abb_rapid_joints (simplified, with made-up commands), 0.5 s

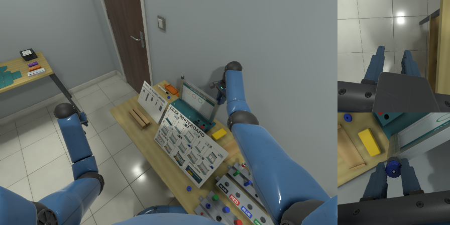R joints 9 55 43 0 -99 60, 711 -317 274, 0 0 -100, 94 35 0, 27. L joints 28 20 96 -4 -94 -2, 554 489 240, 30 24 -92, 47 -88 -7, 32. Torso joints 749. Base. Head 0 52. Camera 106 0 918, 62 0 -78, 0 -100 0
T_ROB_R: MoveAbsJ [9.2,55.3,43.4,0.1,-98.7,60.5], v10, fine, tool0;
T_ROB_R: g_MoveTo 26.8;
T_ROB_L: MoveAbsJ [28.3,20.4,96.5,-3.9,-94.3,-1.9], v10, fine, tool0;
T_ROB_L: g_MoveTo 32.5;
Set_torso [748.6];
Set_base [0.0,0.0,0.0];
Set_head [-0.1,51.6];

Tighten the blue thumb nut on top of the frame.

T_ROB_R: MoveAbsJ [9.3,56.2,41.7,0.2,-98.2,124.1], v20, fine, tool0;
T_ROB_R: g_MoveTo 17.7;
T_ROB_L: MoveAbsJ [28.3,20.4,96.5,-4.0,-94.3,-1.9], v10, fine, tool0;
Set_base [-0.1,0.0,0.0];
Set_head [0.0,51.7];
